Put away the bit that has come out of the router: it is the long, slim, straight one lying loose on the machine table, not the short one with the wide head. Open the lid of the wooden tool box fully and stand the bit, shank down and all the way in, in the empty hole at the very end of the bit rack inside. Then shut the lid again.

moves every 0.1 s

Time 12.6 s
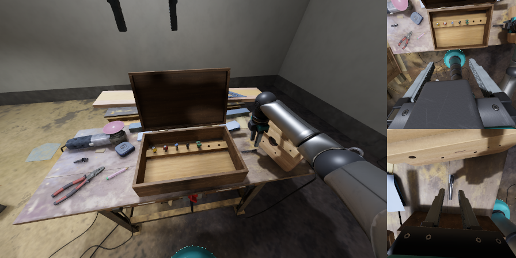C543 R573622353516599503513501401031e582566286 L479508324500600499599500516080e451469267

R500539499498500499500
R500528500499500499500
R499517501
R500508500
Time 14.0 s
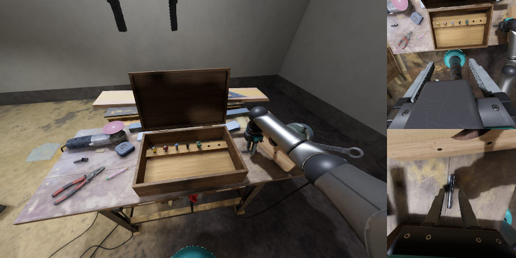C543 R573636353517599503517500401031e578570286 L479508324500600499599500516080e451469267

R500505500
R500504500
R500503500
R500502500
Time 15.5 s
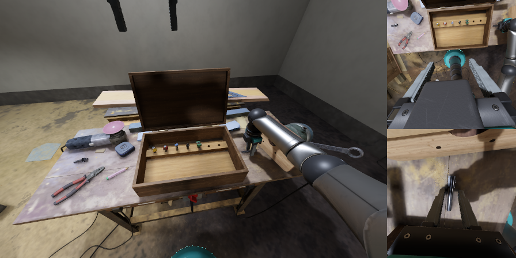C543 R573638353517598503517500401025e577570286 L479508324500600499599500516080e451469267

R499499501500500500500
hold
R500500500
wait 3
R500498499500502500500
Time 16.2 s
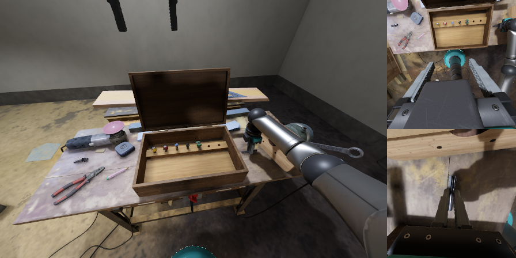C543 R573637353517598503517500401011e577570286 L479508324500600499599500516080e451469267

R500495498500506500500
R500494497500517500500
R500495495500528500500
R499496494500535500500
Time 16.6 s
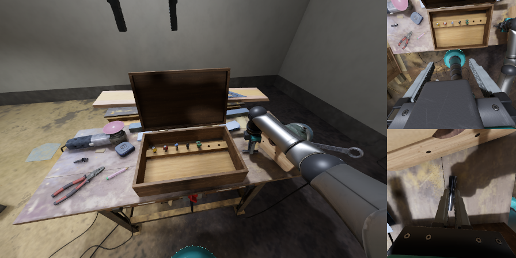C543 R573635352517599499493500400011e576570287 L479508324500600499599500516080e451469267

R499496493500538499500
R499497493500539499500
R499499493500539500500
R499500493500539500500
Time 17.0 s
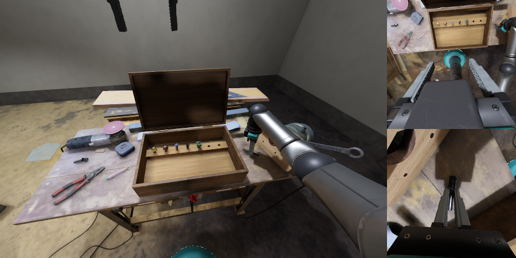C543 R572634349514598490440500420011e573571288 L479508324500600499599500516080e451469267

R499502493500539500500
R499502494500539500500
R498503494500538500500
R498504495500531500500
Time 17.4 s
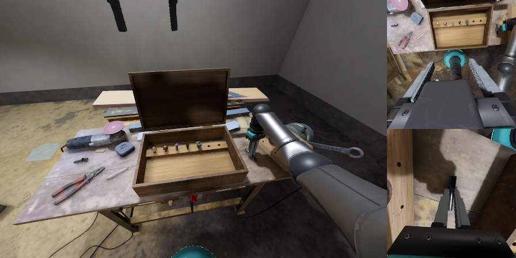C543 R572635346506599484406500467011e571572288 L479508324500600499599500516080e451469267

R499505496500522500500
R500505498500512500500
R500504499500504500513
R500502500
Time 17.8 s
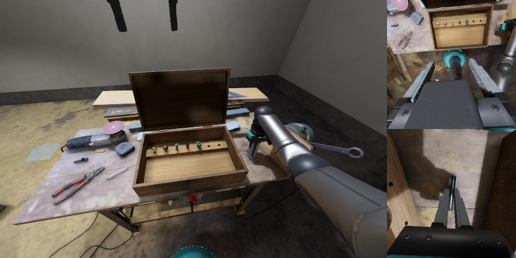C543 R572637345502599483401500487014e570573288 L479508324500600499599500516080e451469267

hold
hold
R500500500501500500500
R500500501506500500500
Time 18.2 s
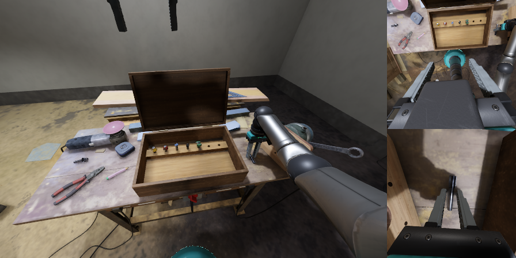C543 R571637345502599484401500487024e570573288 L479508324500600499599500516080e451469267

R500500502513500501500
R501499503521500503500
R501498504526500503500
R500498504528499503500
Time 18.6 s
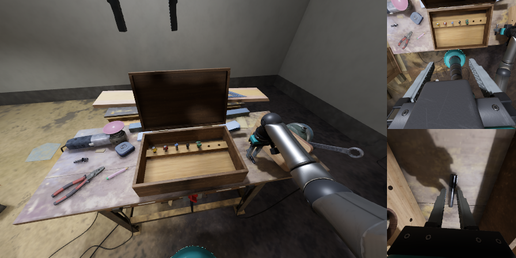C543 R571637346499599512401501488024e579581272 L479508324500600499599500516080e450469267

R499498505528499504500
R500498504528500504500
R500498502528500504500
R499499501526499504500
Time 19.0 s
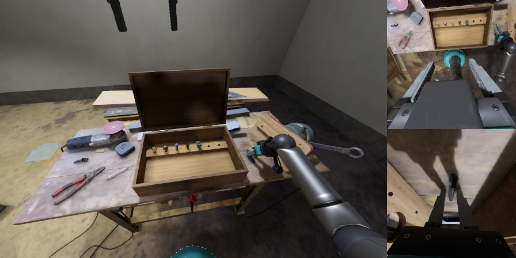C543 R571636348493586551401500487024e583587250 L479508324500600499599500516080e451469267

R500500500524500503500
R501501500516500501500
R501501499508500500476
hold
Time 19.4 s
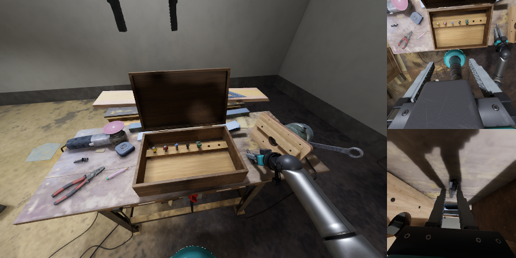C543 R571636348491571570401501487022e582590238 L479508324500600499599500516080e451469267

hold
hold
hold
hold
R499497501
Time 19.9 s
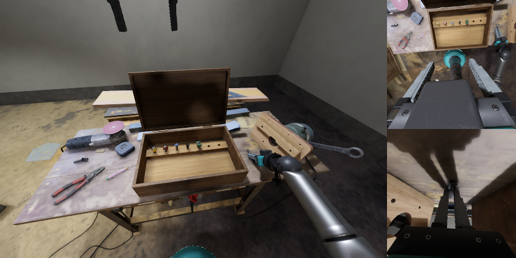C543 R571636347492570570401501487011e582590238 L479508324500600499599500516080e451469267

R499492501
R498481501500499500500
R496472501500497498500
R494465502501492493500
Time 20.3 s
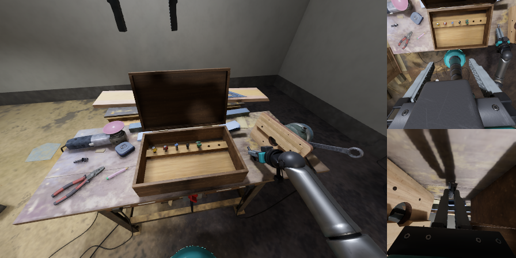C543 R570629348491571570401502485011e584589239 L479508324500600499599500516080e451469267

R492462503502487487500
R491462503502481480500
R490464503503475476500
R489468503503472474500
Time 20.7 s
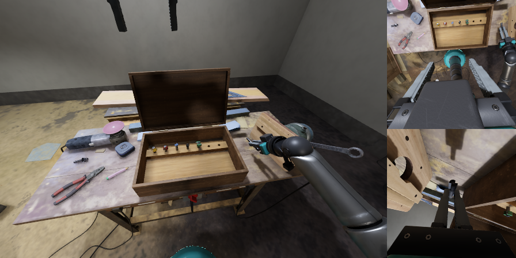C543 R567613349491571570413529460011e593580243 L479508324500600499599500516080e451469267

R488474504504472473500
R486480504504472472500e516476517
R484485504504472472500e512479518
R483489505503472472500e509481520
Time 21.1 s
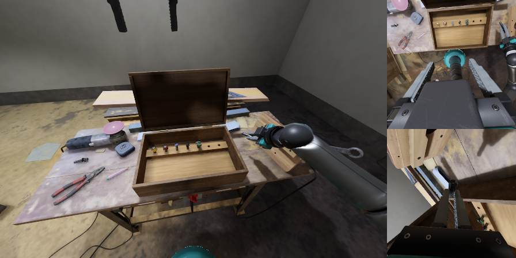C543 R561604350491570570455560434011e601569251 L479508324500600499599500516080e451469267

R483491505503472472500e506483520
R483491505503472473500e504485518
R483491504504471472500e501488517
R483492504504471472500
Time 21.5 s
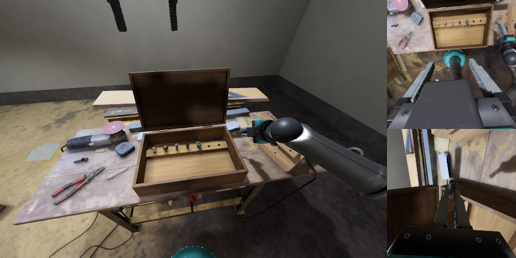C543 R553600352491571570514571431011e603563259 L479508324500600499599500516080e451469267

R482493505503472472500
R482496506503472473500
R482500506503472473500
R482504506504472472500
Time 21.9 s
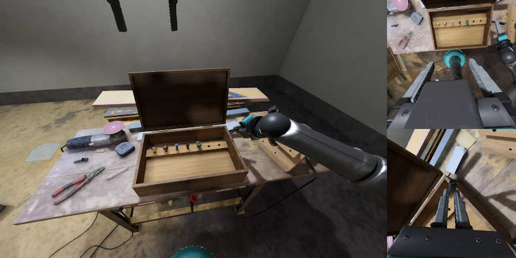C543 R546599355491571570567557451011e601561267 L479508324500600499599500516080e451469267

R481505506504472472500
R480507506503472472500
R481508506503472473500
R483512505503475476500
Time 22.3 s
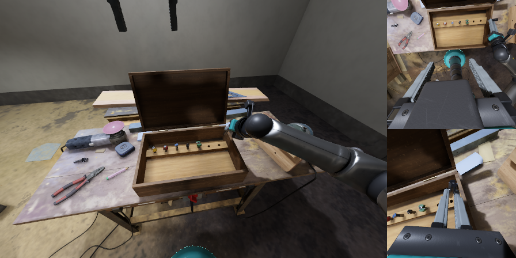C543 R537602357491571570597523489011e596562274 L479508324500600499599500516080e451469267

R486517504503479480500
R490524503502486486500
R495528502501492492500
R498527500
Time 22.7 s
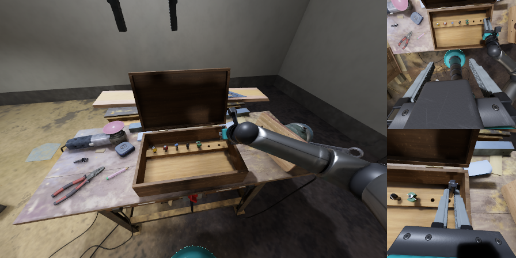C543 R533611359491571570599501512011e593565276 L479508324500600499599500516080e451469267

R500522499500499499500
R500514499
R500507500
hold
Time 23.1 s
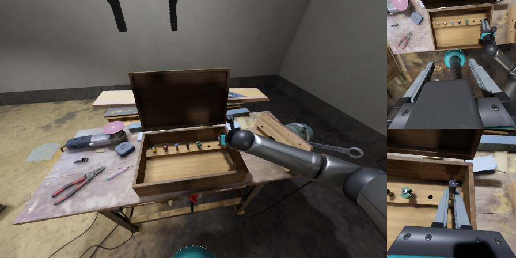C543 R533618359491571570599500513011e591567275 L479508324500600499599500516080e451469267

hold
hold
R499500500
R498500500
R498501499
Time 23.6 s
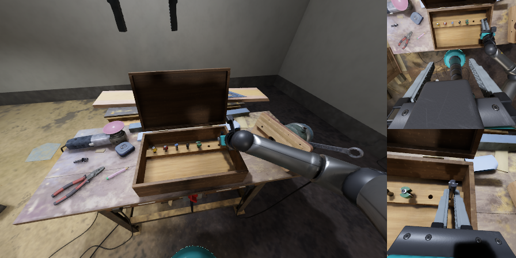C543 R532619359491571570599500513011e591568275 L479508324500600499599500516080e451469267

R498501499
hold
hold
hold
R500500499
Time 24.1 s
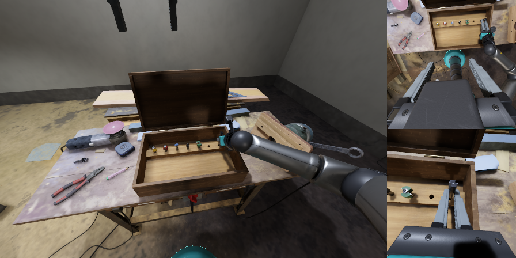C543 R532619358491571570599500513011e591568275 L479508324500600499599500516080e451469267

R500500498
R501500498
R501501499
R500503500
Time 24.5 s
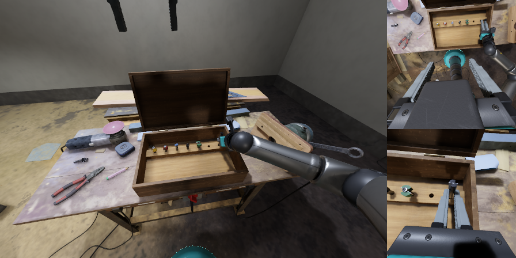C543 R532619358491571570599500513011e591568275 L479508324500600499599500516080e450469267

R500504500
R500503500
R500502500
R500502500
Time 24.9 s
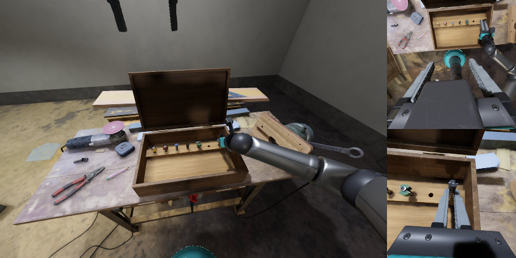C543 R532621358491571570599500513011e591569275 L479508324500600499599500516080e451469267

R500502500
hold
R500501500
R500503500
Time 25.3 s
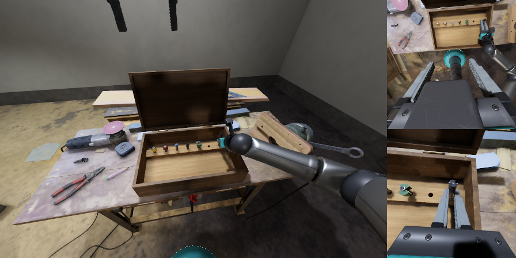C543 R532621358491571570599500513011e591569275 L479508324500600499599500516080e451469267

R500505500
R500506500
R500506499
R500505499
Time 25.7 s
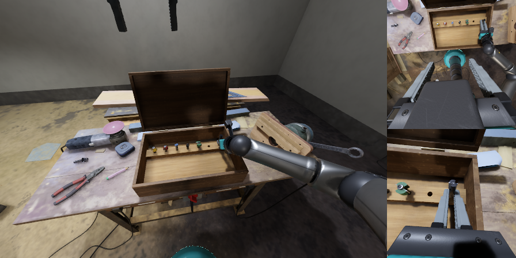C543 R532624358491571570599500513011e590570274 L479508324500600499599500516080e451469267

R500505499
R500506499
R500506499
R500505499
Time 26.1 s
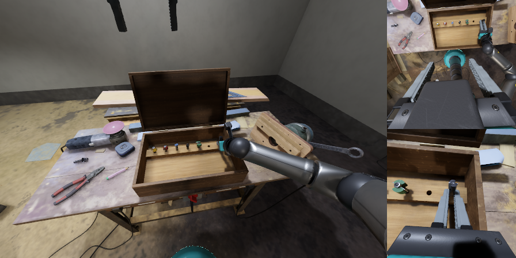C543 R532626358491571570599500513011e589571274 L479508324500600499599500516080e451469267

R500504499
R500503499
R500503499
R500503499
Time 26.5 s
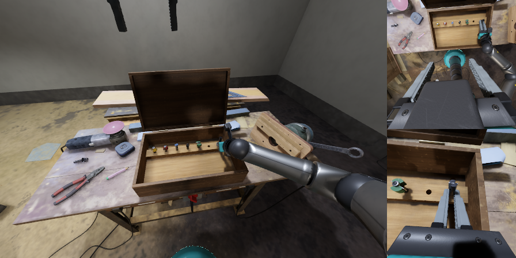C543 R532627358491570570599500513011e589571274 L479508324500600499599500516080e451469267

R501503499
R501504499
R500500500500500500500
hold
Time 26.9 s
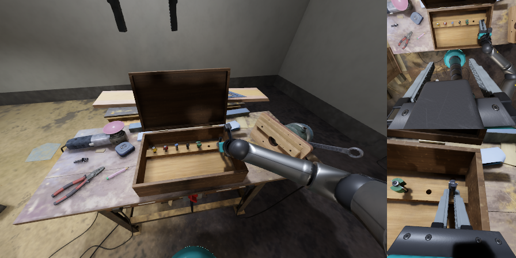C543 R532627358491570571599500513011e589571274 L479508324500600499599500516080e451469267

hold
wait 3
R501500500500500500518
hold
hold
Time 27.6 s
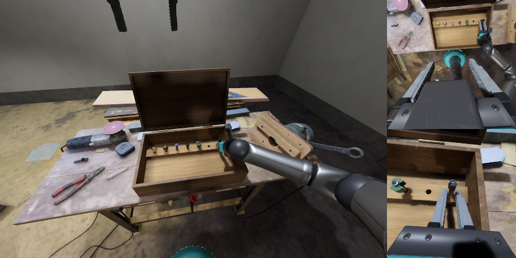C543 R532628358491570571599500513022e589571274 L479508324500600499599500516080e451469267

R500500500
hold
R500497498
R500492496
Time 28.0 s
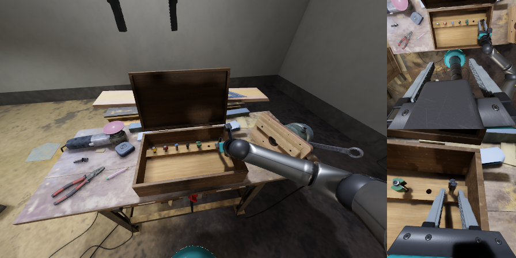C543 R532627357491570570599500513029e589571274 L479508324500600499599500516080e451469267

R501485493
R501478490500500500495
R501470489
R501463489499500500492
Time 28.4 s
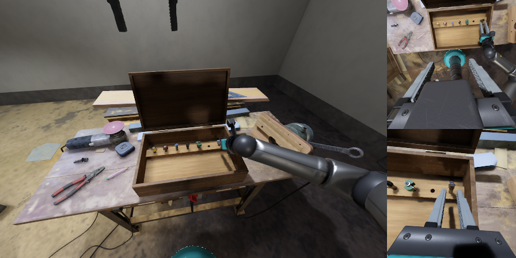C543 R533616353491570570599500513019e593567273 L479508324500600499599500516080e451469267

R504457496499501502500
R507454504499503504494
R512454515498505507500
R517456525496506511496
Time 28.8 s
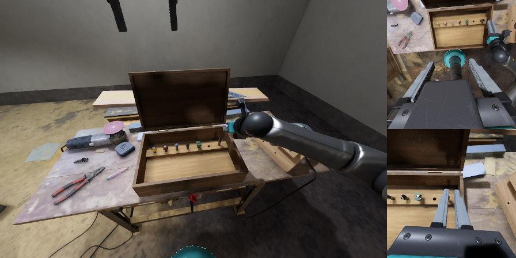C543 R537597356489571569599508508008e598558275 L479508324500600499599500516080e451469267

R523458533495508514500
R526460537495510516494
R526461538495510516500
R526461538495510517500
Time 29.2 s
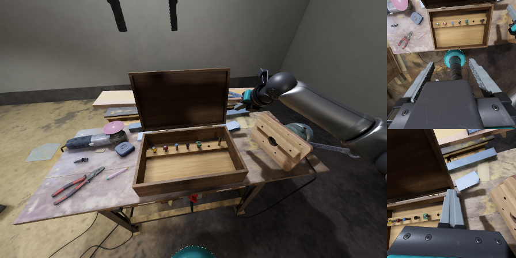C543 R548579372482573565595531492000e598551279 L479508324500600499599500516080e451469267

R524464537494510518500
R520466536494511518500
R513470535494512519500
R506474533493513521500
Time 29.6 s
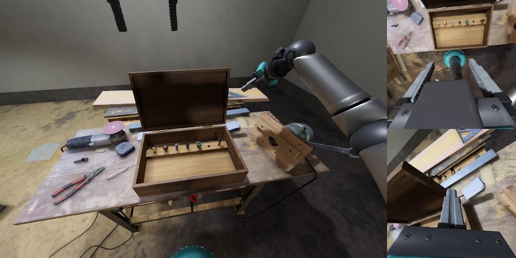C543 R555565388471573562580554473000e592546289 L479508324500600500599500516080e451469267

R500478532492514522500
R495481530492515523500
R491485526494514520500
R489487521495512517500
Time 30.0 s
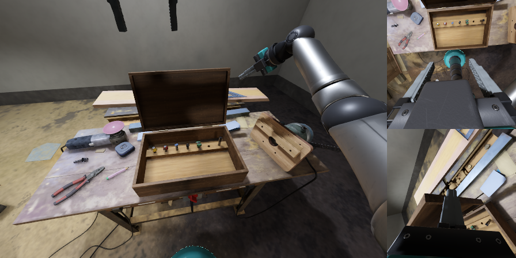C543 R553557400461569561552571453000e580540299 L479508324500600500599500516080e451469267

R487491514496508511500
R485495507498505506500
R487499502
R491500499
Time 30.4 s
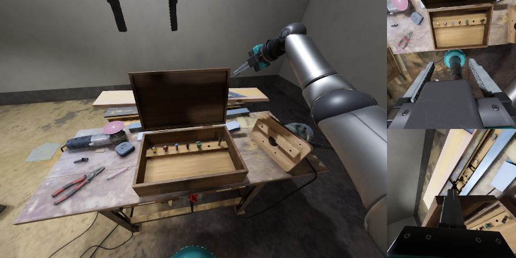C543 R547555403459567562543574448000e575538302 L479508324500600499599500516080e451469267

R495500499500500500500
hold
hold
hold
R498500500
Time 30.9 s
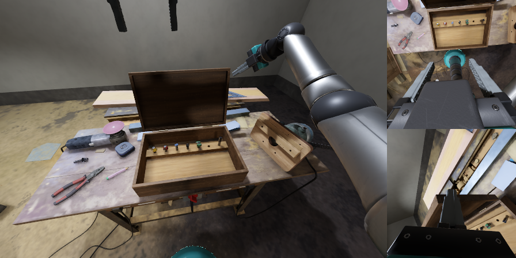C543 R546555403459567562543574448000e574539302 L479508324500600499599500516080e451469267

R493500499500499500500
R489501498
R491501499
R494500499
